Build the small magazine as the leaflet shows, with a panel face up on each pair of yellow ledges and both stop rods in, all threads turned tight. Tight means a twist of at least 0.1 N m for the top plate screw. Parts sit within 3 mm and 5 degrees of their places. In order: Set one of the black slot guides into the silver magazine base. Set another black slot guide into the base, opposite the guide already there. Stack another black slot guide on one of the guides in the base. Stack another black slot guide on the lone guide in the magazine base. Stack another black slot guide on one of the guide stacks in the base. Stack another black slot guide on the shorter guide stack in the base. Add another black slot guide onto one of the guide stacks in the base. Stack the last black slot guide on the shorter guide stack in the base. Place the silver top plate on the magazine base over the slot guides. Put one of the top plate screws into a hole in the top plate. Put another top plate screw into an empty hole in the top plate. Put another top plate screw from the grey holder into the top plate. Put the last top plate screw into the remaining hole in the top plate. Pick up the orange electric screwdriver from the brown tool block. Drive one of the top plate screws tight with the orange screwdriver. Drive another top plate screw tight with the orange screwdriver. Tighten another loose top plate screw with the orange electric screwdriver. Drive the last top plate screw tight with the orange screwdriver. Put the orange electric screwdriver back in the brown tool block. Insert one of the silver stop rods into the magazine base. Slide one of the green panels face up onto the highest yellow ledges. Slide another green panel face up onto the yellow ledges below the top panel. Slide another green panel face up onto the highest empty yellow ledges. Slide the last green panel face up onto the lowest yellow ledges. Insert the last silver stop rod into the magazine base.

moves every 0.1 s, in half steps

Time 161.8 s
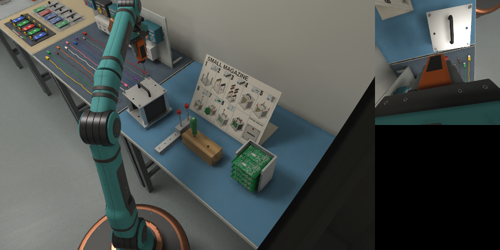C549 R429706543500600499429499430042

R404468412
R389486399
R391508401
R407524413
R437536442
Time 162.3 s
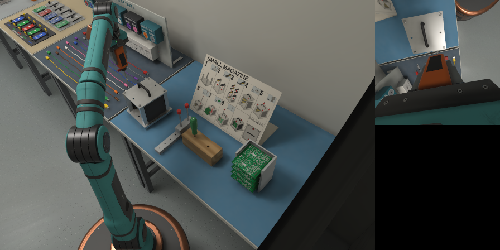C549 R407703524500600500429501430042

R466536466
R488524487
hold
hold
R499496496
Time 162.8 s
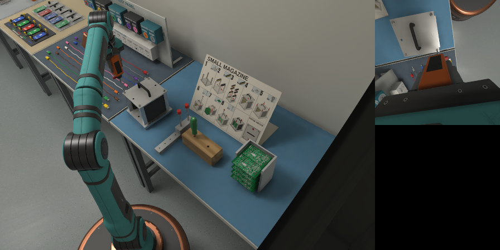C549 R403708520500600500429500430042

hold
hold
R501496498
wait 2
R501496498
hold
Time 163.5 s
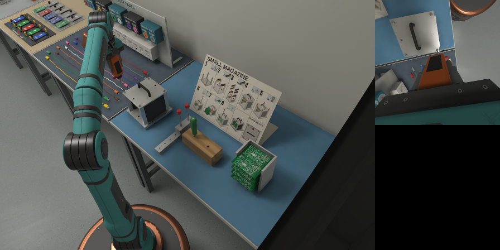C549 R402708520500600500429500430042

hold
R501498498
R503502497
R503506497
R501508498
R499508498
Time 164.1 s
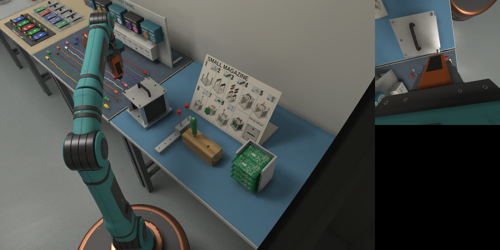C549 R403709520500600500429500430042

R499508498
R501512498
R501514498
R501516498
R500516500
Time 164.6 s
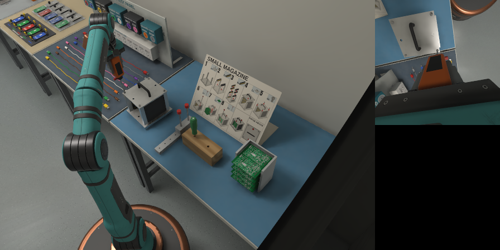C549 R403710520500600501429500430042

R500516500
hold
hold
R499518498
hold
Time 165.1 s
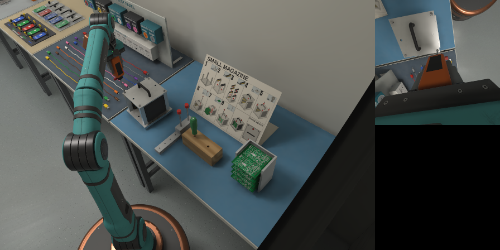C549 R403710520500600500429500430042

hold
hold
hold
R499516498
hold
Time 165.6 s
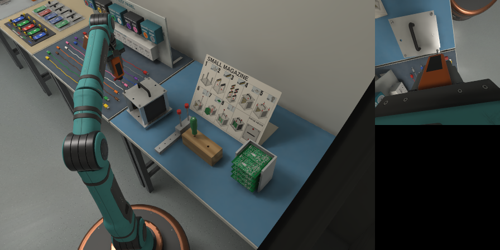C549 R403710520500600500429500430042

hold
R500516500
hold
R500516500
hold
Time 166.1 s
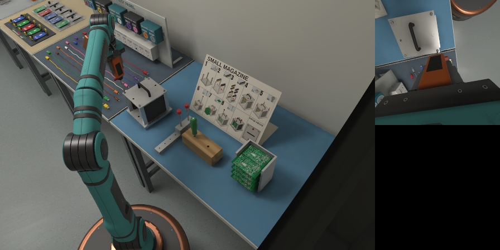C549 R403710520499600500429500430042

R499518498
hold
hold
hold
hold
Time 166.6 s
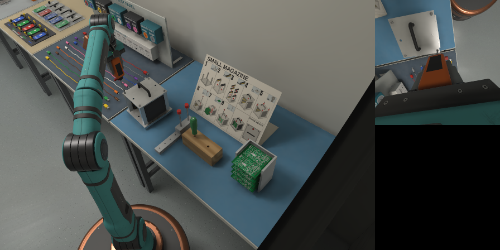C549 R403711520500600500429500430042

hold
hold
hold
hold
hold
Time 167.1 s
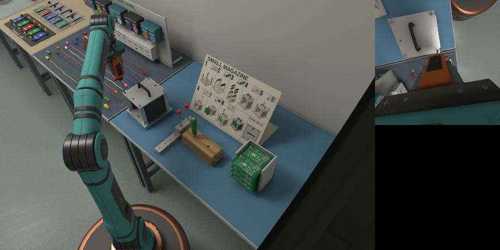C549 R403711520500600500429500430042

hold
hold
R499500498
R501484498
R503464495
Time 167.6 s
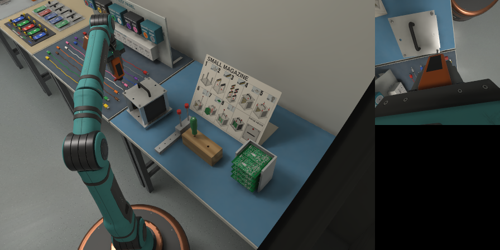C549 R403711520500600500430500429042

R509448487
R527446460
R549462435
R576490412
R590498394
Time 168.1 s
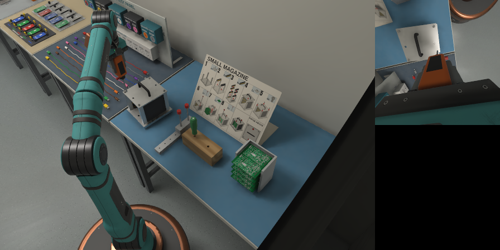C549 R410705512499600500429500430042

R588500394
R575502410
R548510440
R526518466
hold
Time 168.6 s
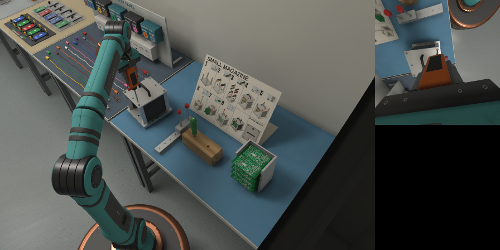C549 R424707496499600500429500430042

R503508495
hold
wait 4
R499494496
R497494497
hold
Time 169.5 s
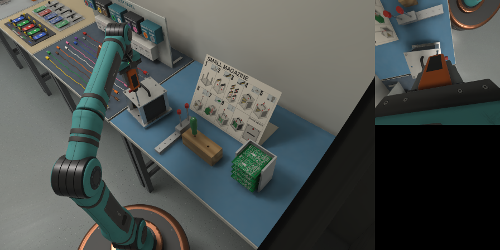C549 R424708496500600500429500430042

hold
hold
R496500501
R495504505
R495508505
R497508503
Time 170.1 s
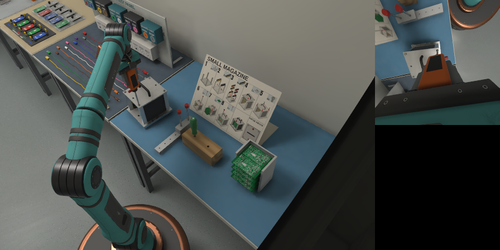C549 R423709497500600500429500430042

R498508499
R499508498
R499512498
R499516498
hold
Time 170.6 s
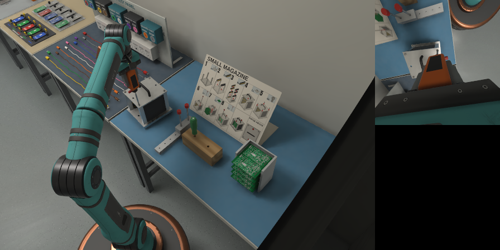C549 R423710496500600500429500430042

hold
hold
R500518500
hold
hold
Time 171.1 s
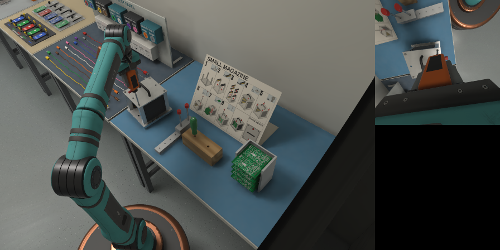C549 R423710496500600500429500430042

hold
R498518499
hold
hold
hold
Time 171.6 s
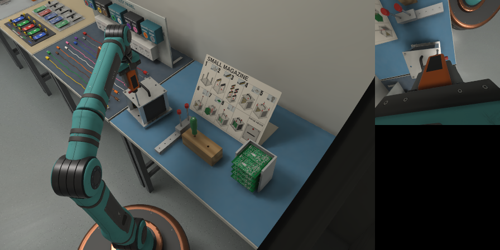C549 R423710496500600500429500430042

hold
R499518498
hold
hold
hold
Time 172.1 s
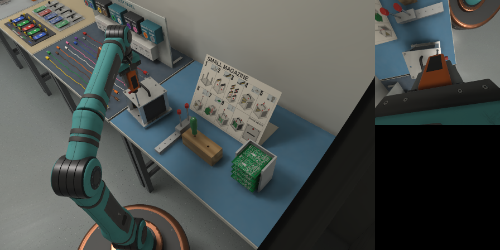C549 R423711496500600500429500430042

R498516499
hold
hold
hold
R500516500
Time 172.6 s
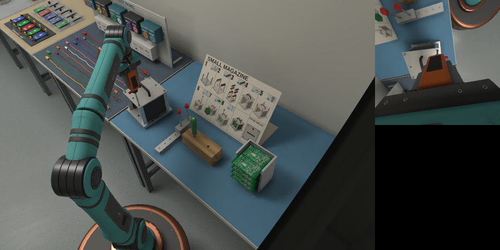C549 R423711496500600500429500430042

hold
hold
R498516499
hold
hold
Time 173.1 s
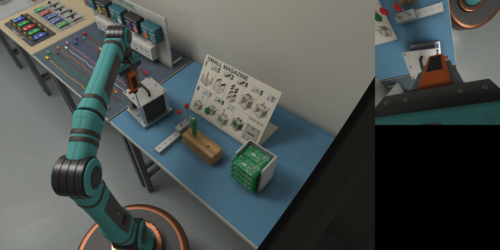C549 R423711497500600500429500430042

hold
hold
hold
R499498498
R499482498
